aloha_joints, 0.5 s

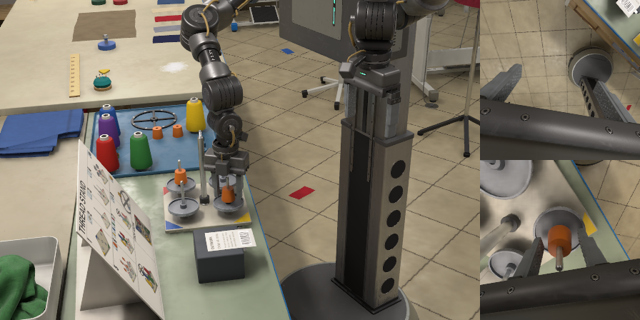R joints 77 -15 -117 65 -64 -2 131, 470 68 76, 0 0 -100, -66 75 0, 52. L joints -14 124 12 125 -66 24 138, 367 478 412, 0 0 -100, 0 -100 0, 110. Torso joints 893. Base. Camera 1231 1393 984, -46 -76 -47, -85 53 -3
[-0.238, 2.171, 0.202, 2.180, -1.151, 0.423, 2.406, 1.00, 1.348, -0.261, -2.040, 1.133, -1.108, -0.027, 2.293, 0.47, 0.893, 0.000, 0.000, 0.000]

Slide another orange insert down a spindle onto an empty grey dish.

[-0.237, 2.171, 0.203, 2.182, -1.151, 0.423, 2.408, 1.00, 1.398, -0.238, -1.992, 1.212, -1.155, -0.027, 2.335, 0.47, 0.893, 0.000, 0.000, 0.000]
